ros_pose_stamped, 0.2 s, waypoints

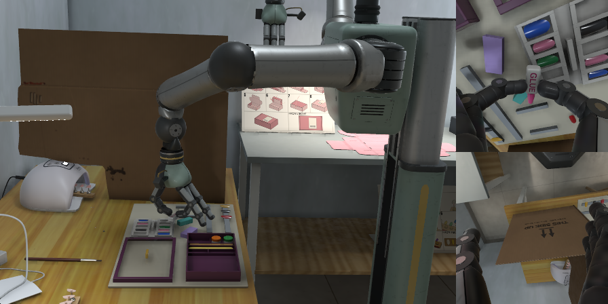R 279 -251 433, 0 0 -100, 0 100 0, 126, tips 0 -75 145, 23 74 147, 0 74 147, -23 74 147. L 535 163 40, -4 2 -100, 93 -35 -5, 10, tips 0 15 129, 23 -92 137, 0 -13 130, -23 -94 136. Base. Camera 385 1426 565, 1 -96 -27, -100 -2 3
right_pose: {position: {x: 0.2788, y: -0.2510, z: 0.4328}, orientation: {x: 0.000, y: -1.000, z: -0.001, w: 0.001}}
right_gripper: {position: 0.1261}
right_thumb: {thumb_x: 0.0000, thumb_y: -0.0753, thumb_z: 0.1451}
right_index: {index_x: 0.0230, index_y: 0.0736, index_z: 0.1467}
right_middle: {middle_x: 0.0000, middle_y: 0.0736, middle_z: 0.1467}
right_ring: {ring_x: -0.0230, ring_y: 0.0736, ring_z: 0.1467}
left_pose: {position: {x: 0.5351, y: 0.1626, z: 0.0402}, orientation: {x: -0.823, y: -0.568, z: 0.014, w: 0.019}}
left_gripper: {position: 0.0102}
left_thumb: {thumb_x: 0.0000, thumb_y: 0.0151, thumb_z: 0.1288}
left_index: {index_x: 0.0230, index_y: -0.0916, index_z: 0.1373}
left_middle: {middle_x: 0.0000, middle_y: -0.0127, middle_z: 0.1301}
left_ring: {ring_x: -0.0230, ring_y: -0.0945, ring_z: 0.1361}
base: {forward: 0.0000, left: 0.0000, turn_left: 0.000}

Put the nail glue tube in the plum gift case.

right_pose: {position: {x: 0.2790, y: -0.2509, z: 0.4329}, orientation: {x: 0.000, y: -1.000, z: 0.000, w: 0.001}}
left_pose: {position: {x: 0.5108, y: 0.1890, z: 0.0415}, orientation: {x: -0.709, y: -0.705, z: 0.017, w: 0.017}}
left_gripper: {position: 0.0062}
left_thumb: {thumb_x: 0.0000, thumb_y: 0.0133, thumb_z: 0.1274}
left_index: {index_x: 0.0230, index_y: -0.0913, index_z: 0.1375}
left_middle: {middle_x: 0.0000, middle_y: -0.0100, middle_z: 0.1290}
left_ring: {ring_x: -0.0230, ring_y: -0.0966, ring_z: 0.1350}
base: {forward: -0.0001, left: 0.0001, turn_left: 0.000}
